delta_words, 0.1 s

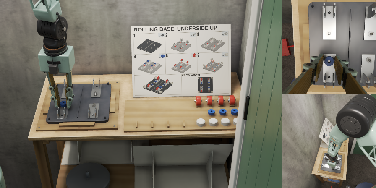R -341 1091 1493, 0 100 0, 99 0 -12, 35. Base. Camera 1145, -1 58 81, 100 2 0

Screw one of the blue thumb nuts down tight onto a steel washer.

R ccw 20 tipright 1 B500500500
